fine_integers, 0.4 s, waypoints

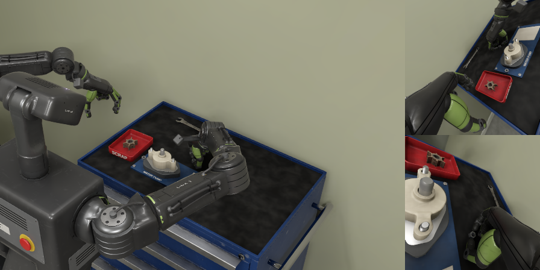R 610 -64 957, -1 0 -100, 64 77 -1, 9, tips 18 30 107, 18 65 108, 6 43 74, -10 40 66, -21 39 60. L 493 228 1104, 0 -1 -100, -85 53 -1, 73, tips 15 -3 124, 24 -90 125, 7 -91 125, -10 -40 66, -22 -39 60. Base. Camera -595 -804 2111, 69 41 -59, 55 -84 6
61013,-6389,95723,-10728,-29410,90,939,1765,2958,10663,1802,6453,10766,615,4340,7429,-973,4017,6612,-2101,3901,5969,49340,22782,110399,15186,-27433,156,7270,1498,-281,12424,2380,-9027,12549,682,-9074,12500,-994,-4007,6595,-2156,-3919,5953,0,0,0

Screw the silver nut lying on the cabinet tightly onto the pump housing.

61001,-6418,95440,-10732,-29418,87,157,1764,3350,10664,1901,5640,10852,585,4349,7497,-968,4013,6583,-2159,3901,6010,49315,22790,110416,15190,-27434,161,7238,1479,-250,12428,2383,-9009,12551,680,-9084,12503,-997,-4012,6612,-2095,-3914,5915,-2,-7,-1
